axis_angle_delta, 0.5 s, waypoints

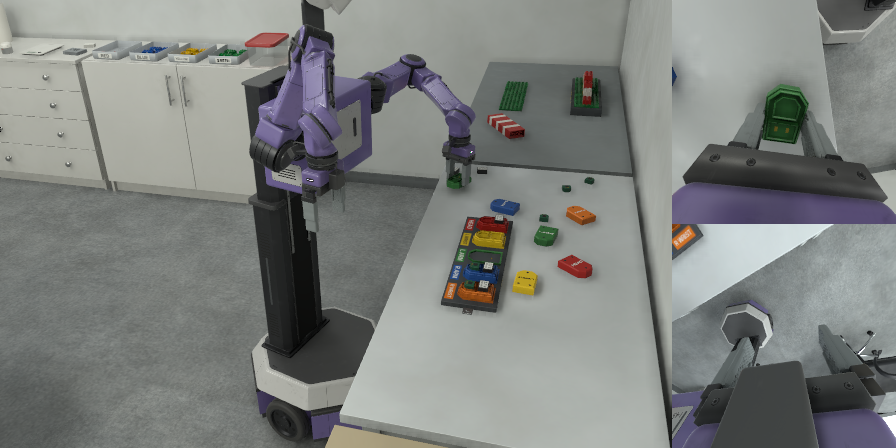R 372 -444 1069, 0 0 -100, 0 -100 0, 94. L 336 354 819, 0 0 -100, -97 22 0, 51. Base. Camera 1151 -1521 1778, -50 72 -48, 83 55 -5

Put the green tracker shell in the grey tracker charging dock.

right position: 0.0 0.0 0.0
left position: 10.3 -15.4 3.3; rotation: 0.00 0.00 -1.00 25.3; gripper: 4.1
base: 0.0 0.0 0.0
